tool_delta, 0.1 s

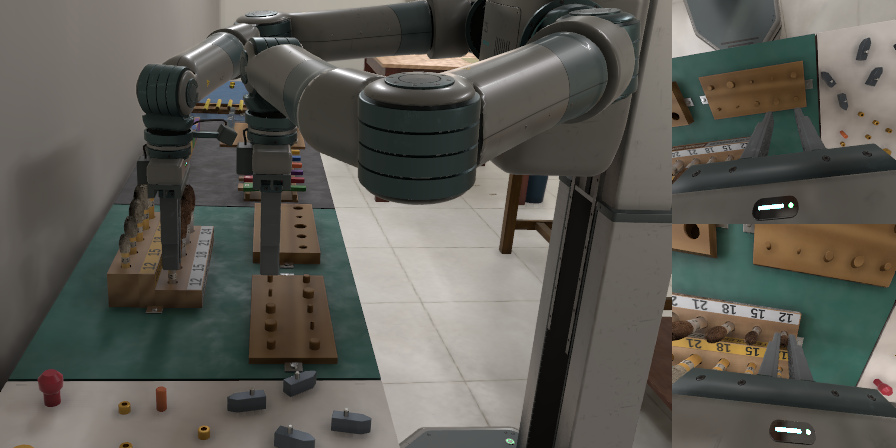R -229 452 1040, 0 100 0, 9 0 -100, 14. L -70 393 922, 0 100 0, 9 0 -100, 40. Base. Camera 522, 2 34 94, 100 -5 0

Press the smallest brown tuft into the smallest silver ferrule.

R500499501500500500510 L500500500500500500500 B500500500
